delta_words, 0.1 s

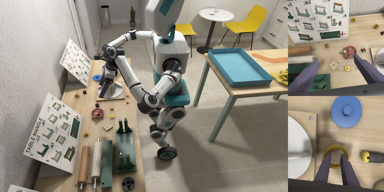R -299 963 1281, 0 100 0, -7 0 100, 25. L -245 682 760, -44 90 -8, -18 0 98, 100. Base. Camera 1791, 1 69 72, 100 -1 0

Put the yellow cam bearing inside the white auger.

R right 2 up 53 near 15 tipaway 0 open 3 L right 0 B500500500
